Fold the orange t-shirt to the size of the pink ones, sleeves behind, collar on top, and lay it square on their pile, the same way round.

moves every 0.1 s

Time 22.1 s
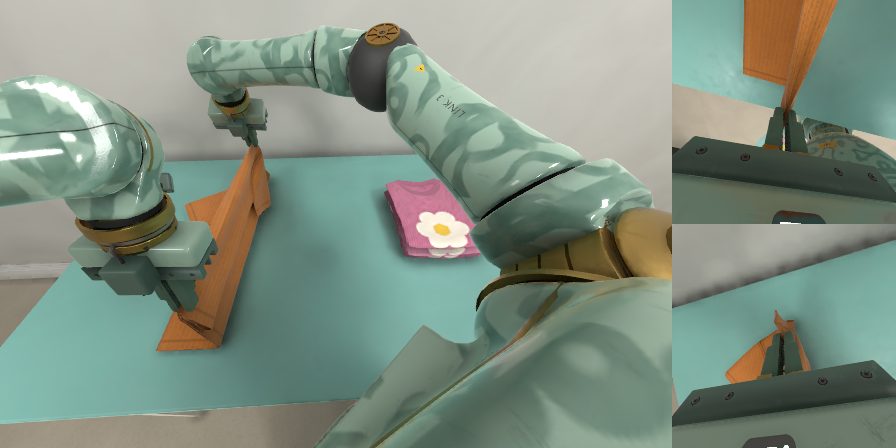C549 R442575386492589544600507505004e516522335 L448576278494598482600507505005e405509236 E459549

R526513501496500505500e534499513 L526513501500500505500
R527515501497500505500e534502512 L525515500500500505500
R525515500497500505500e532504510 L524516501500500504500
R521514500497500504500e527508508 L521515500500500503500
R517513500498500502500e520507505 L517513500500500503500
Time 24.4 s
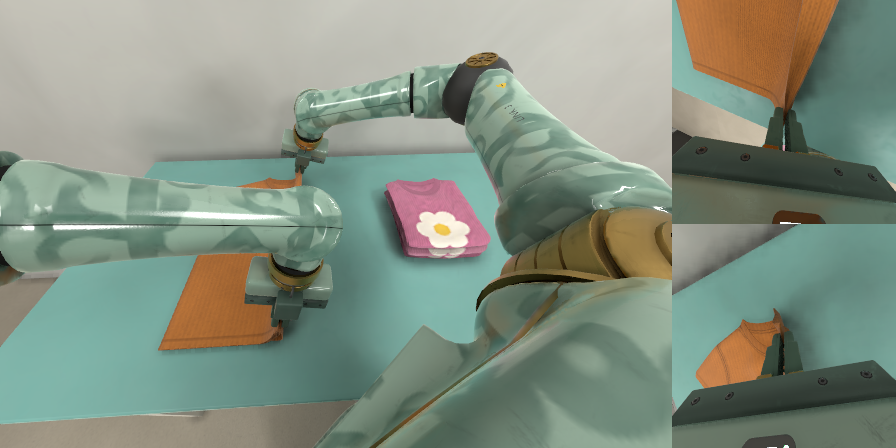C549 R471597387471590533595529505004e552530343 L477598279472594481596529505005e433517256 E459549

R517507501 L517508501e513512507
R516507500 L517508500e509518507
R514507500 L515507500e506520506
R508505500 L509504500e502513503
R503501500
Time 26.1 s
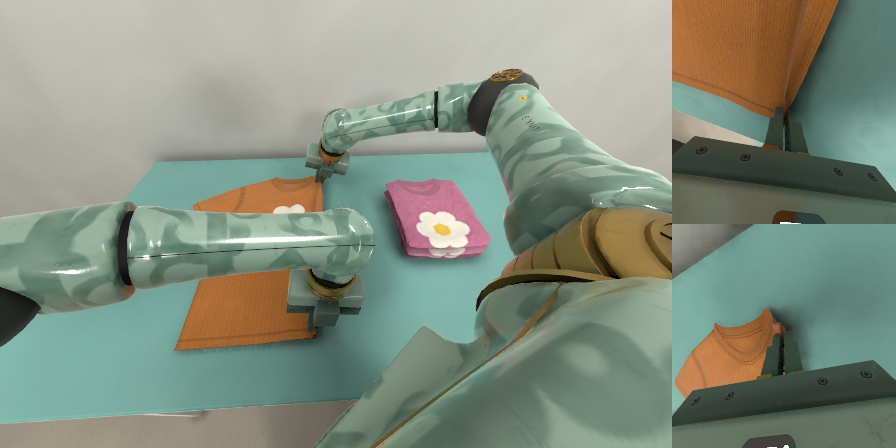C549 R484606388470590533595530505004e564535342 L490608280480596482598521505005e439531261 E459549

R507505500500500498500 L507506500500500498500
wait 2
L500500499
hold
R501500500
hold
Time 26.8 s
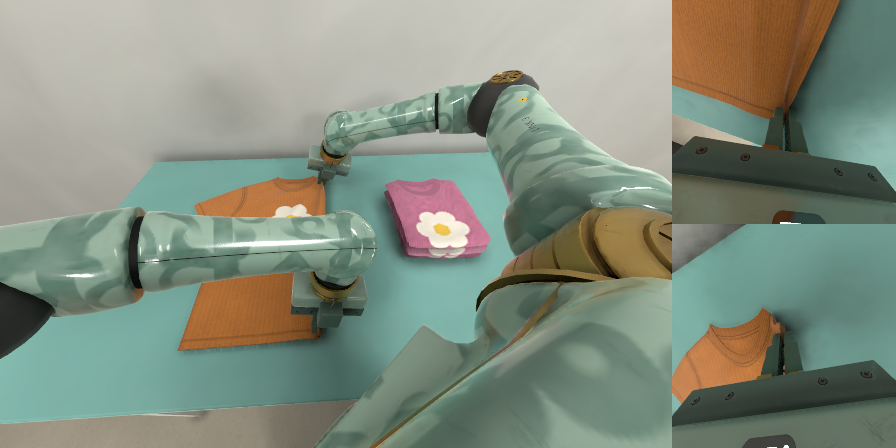C549 R486608388472590533596528505004e564536342 L492609280482597482598520505005e440532261 E459549

R501500500501500499510 L501499499500500499510
R501499500501500498508 L502499499500500498507
R502498499500500498512 L503499500501500498518
R504498499500500498500 L505499500501500498500
R505495500500500498515 L505496500500500497514
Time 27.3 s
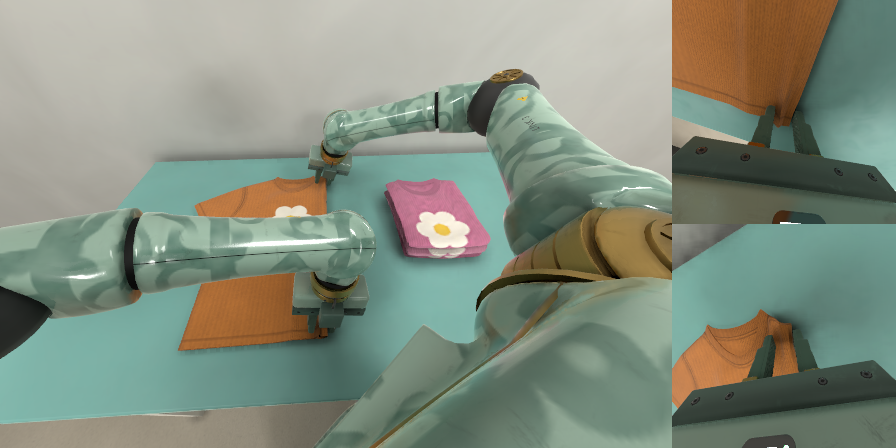C549 R487608388475591533597525505034e564535342 L493609280485597482599516505033e439533261 E459549

R505492500500500498500 L504492500500500497500
R501486499500500496508 L501486500500500497508
R498478499500500494500e491486501 L498478499500500495500
R492470499501500492510e485481501 L493471499500500492511
R487464499501500490500e475480502 L487465498501500490500
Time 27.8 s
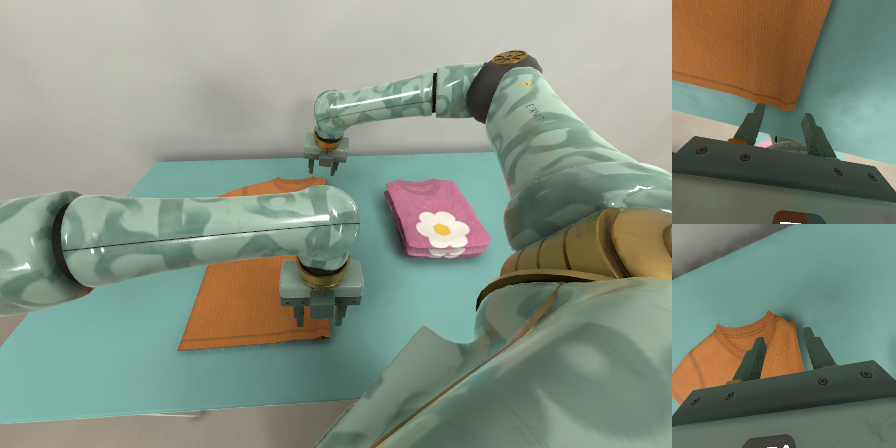C549 R487599388482593534598517505052e561530342 L492600280493598482600508505052e433529259 E459549

R487470499500500491500e476483501 L487470498501500491500
R492484499e486490500 L493484499
R499496500
hold
hold
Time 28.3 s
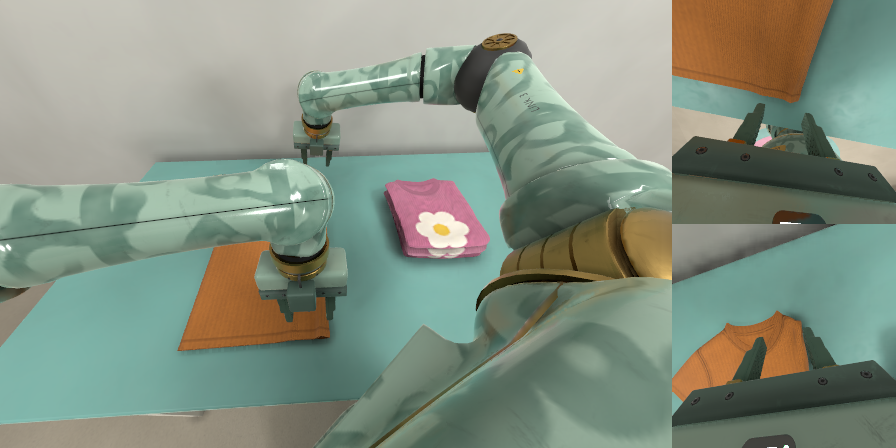C549 R483591388490594534599509505052e554525342 L489592280501599483600500505052e425526255 E459549

hold
hold
R500500499 L499500500
hold
hold
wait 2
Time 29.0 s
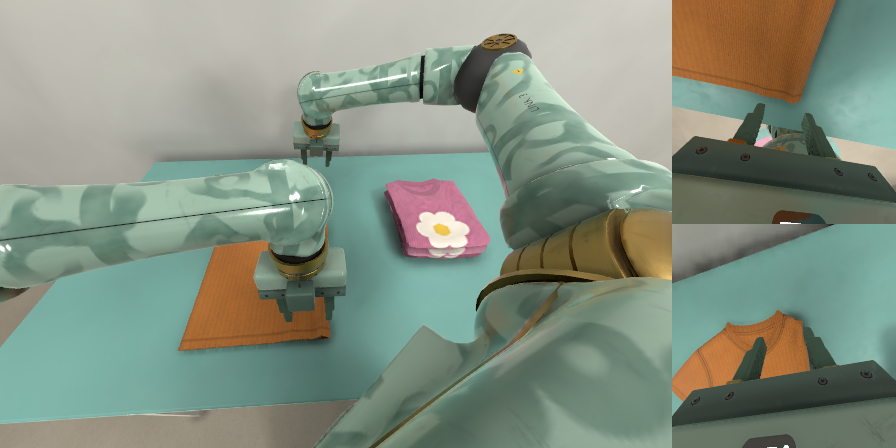C549 R483591388490594534599509505052e554525342 L489592280501599483600500505052e425526255 E459549

R492499499501500499500 L492500499
R483499498501500498500 L483500498
R477500497501500497500 L476500498
R475500497501500497500 L474501498
R473501498502500498500 L472501498e478505488
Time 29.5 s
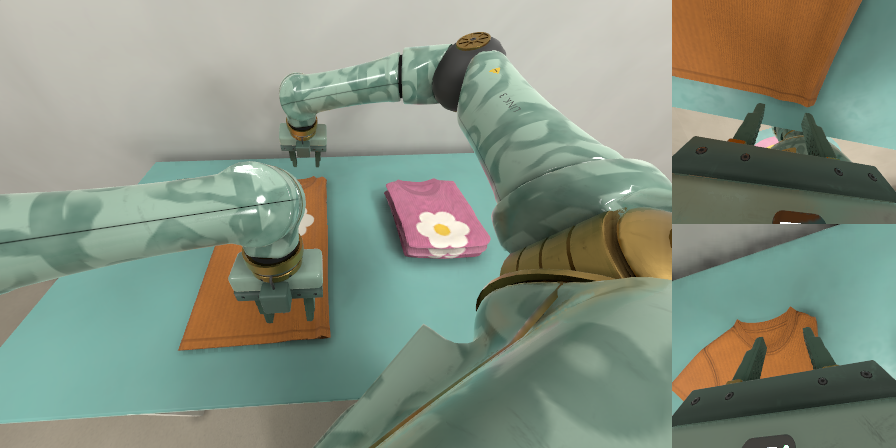C549 R475591387493594535600505505052e545525342 L480593280501599483600500505052e418526252 E459549

R471502498502500498500 L470502497499500500500
R469503497502500497500 L468503497
R469502497502500498500 L468504497
R469504496502500499500 L469504497
R471505497502500499500 L470506498
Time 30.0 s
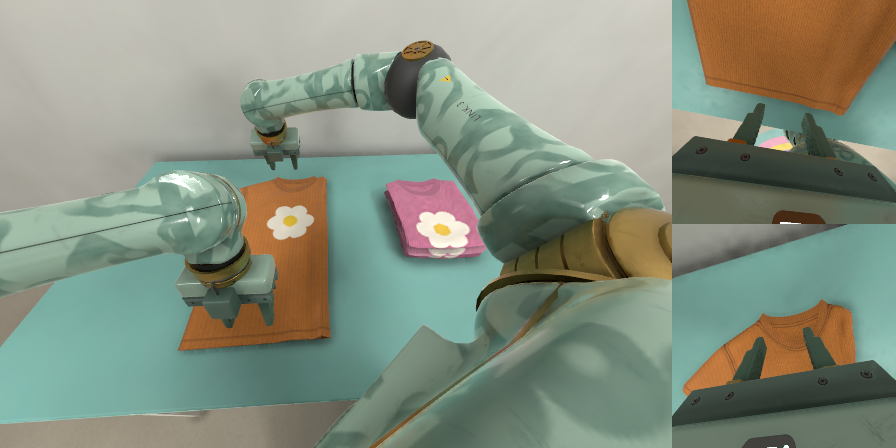C549 R460593386497593537600501505052e527527340 L465594279501598483600499505052e406529244 E459549

R471507497 L470508498
R472510498502500500500 L471511497
R474516498 L474516498
R477520498502500500500 L478521498
R483522498 L485523499e493521493
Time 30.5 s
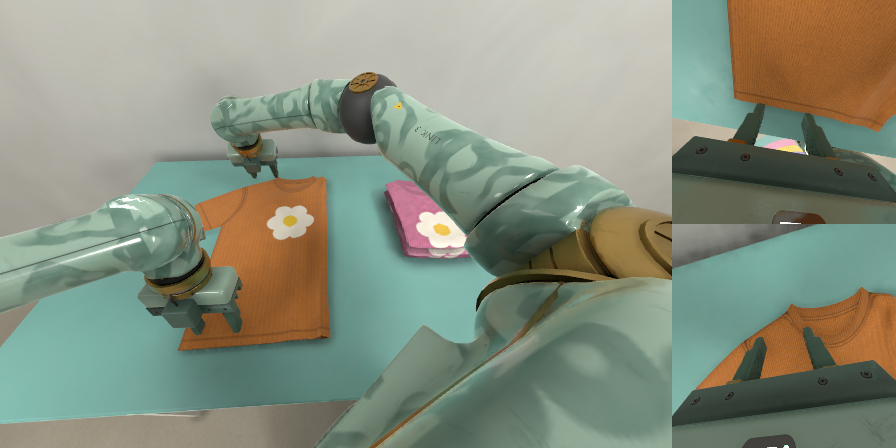C549 R444601385498592540600500505052e510535333 L449602278501598483600499505052e398535236 E459549

R491521499 L493522499
R498520500 L498520499
R500518500 L500517499
R500510499 L500510500
L501503500
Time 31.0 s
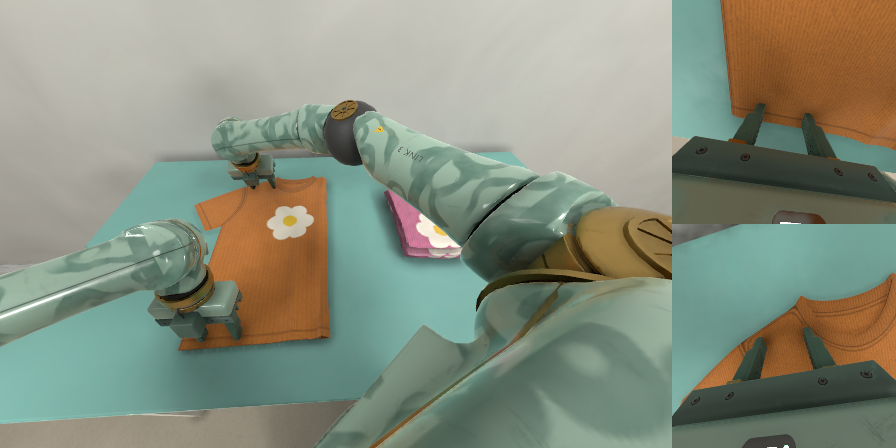C549 R441609385498591541600500505052e506542331 L447611278501599483600500505052e397543236 E459549

hold
hold
R502503500500499500494 L502502500500500500494
R503502500500499500490 L503502500500500500490
R504502500 L504502500
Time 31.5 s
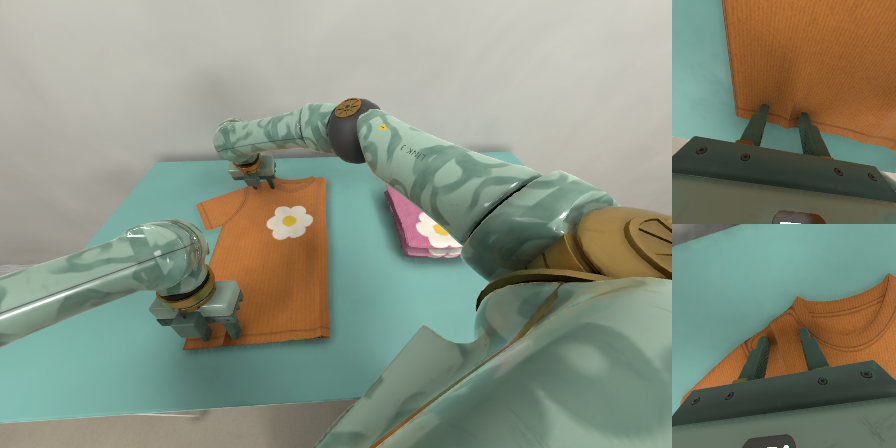C549 R442609385497591541600501506042e507541332 L447611278501599483600500505042e398543236 E459549

R505502500499500499491 L504502500499500501491
R506502500 L505502500
R505502500500500499495e502496501 L504502500500500500495
R505502500 L504502499
R505502500500500500493 L504502499500500500494
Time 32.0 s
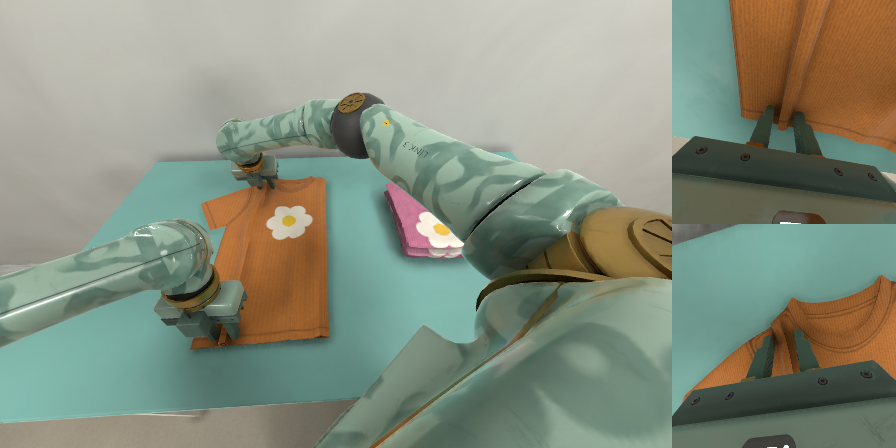C549 R444609385497591541600500506022e508540333 L449611278501599483600500505022e399542237 E459549

R506502501 L506502500
R506502501499501499495 L505502500499500500494
R505502500 L504502499
R504502500500500499493 L504502499500500500494
R505502500 L505502500
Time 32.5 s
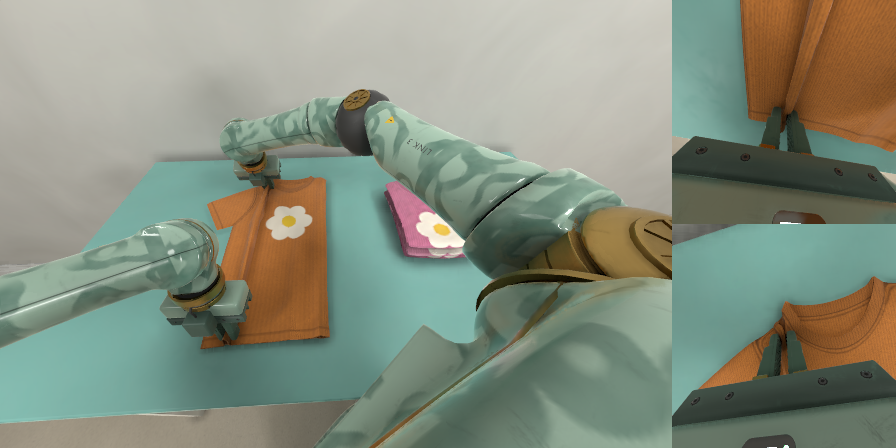C549 R446609385498591541600500505010e510539334 L451611278501599483600500505010e400542238 E459549

R506502501500500500495 L505502500500500500495
R505502501499500500495 L505502499500500500495
R504502500 L504502499
hold
R503502500
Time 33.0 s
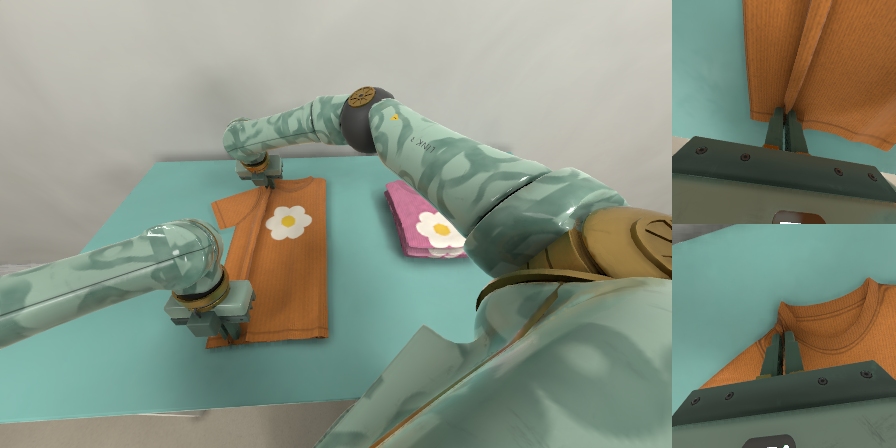C549 R447609385497591541600501506005e512538335 L452611278500599484600500505005e400542239 E459549

R502502500500500499490 L502502499499500500490
hold
hold
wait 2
R504497501 L503498499
R506492501 L505493499
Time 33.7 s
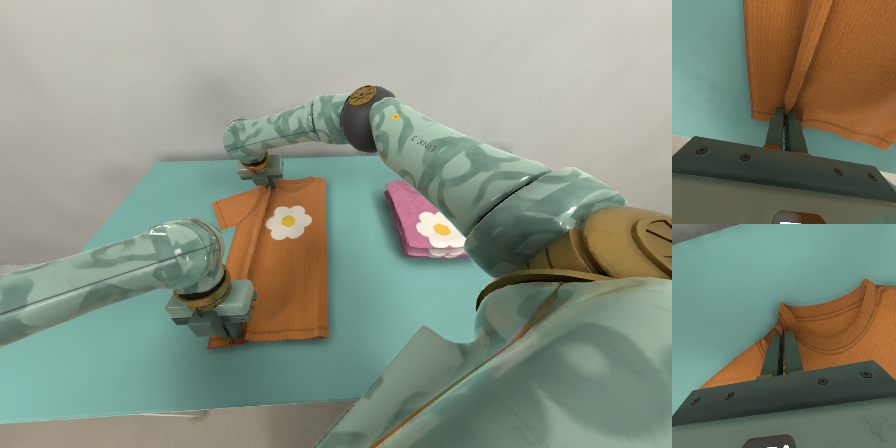C549 R448609385498591541600500506004e512538335 L453610278500599483600500505004e401542239 E459549

R507487501 L507488500
R507484500 L508484500
R508483501 L509483499
R508483501 L510483500
R510481501 L511482500
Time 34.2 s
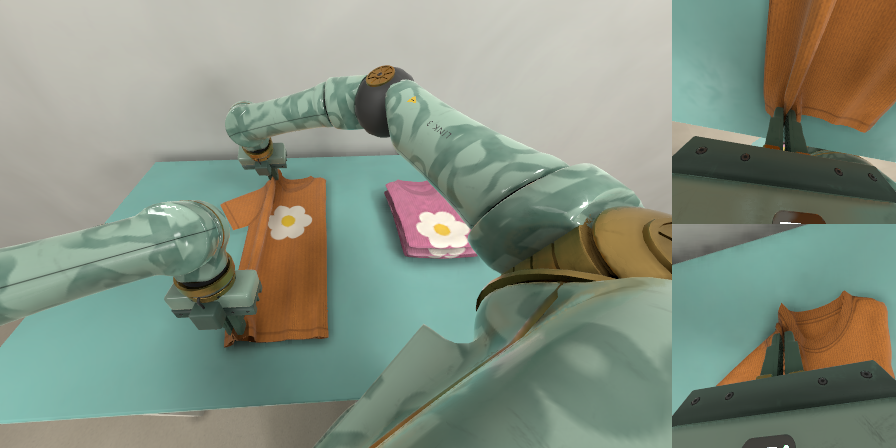C549 R452601385498591541600500506004e517533337 L457602278500599483600500505004e403536241 E459549

R511480501 L512481500
R512479501 L513480500
R513479500 L514479500500500499500e507489505
R515479500e516484503 L516479500
R516479501e517484502 L517479500
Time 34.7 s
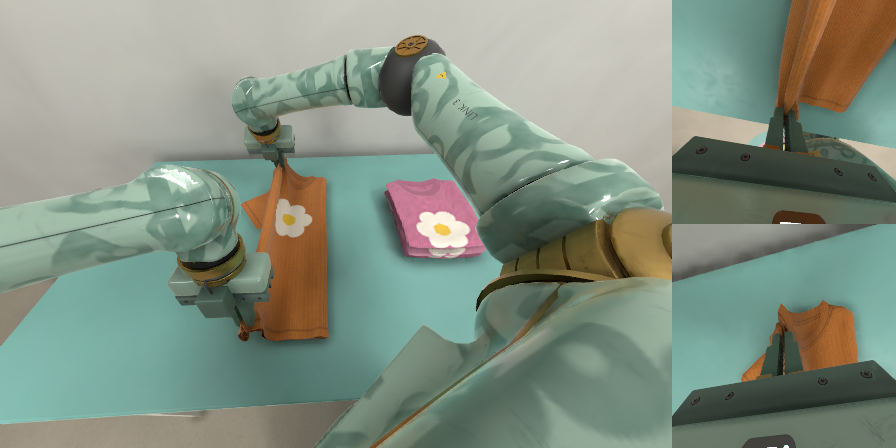C549 R458591386498591541600500506004e526525339 L464593278501599483600500505004e407528244 E459549

R517479501 L518479501
R518478501 L518479501
R519480501 L518480500
R519480500 L519481500
R519480500 L520481500
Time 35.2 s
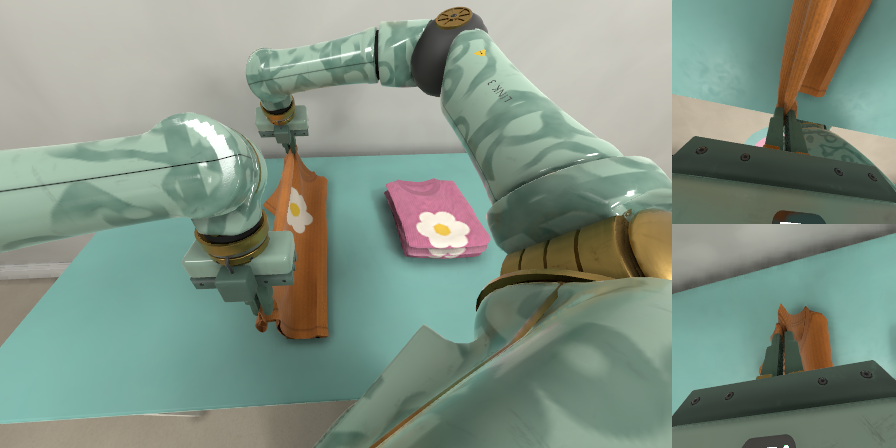C549 R468579386498591541600500506004e536519340 L474581279501598483600500505004e414520247 E459549

R519481501 L521481501
R520483501 L520482501
R520484501 L519484501
R519486500 L519486500
R519487500 L520488500
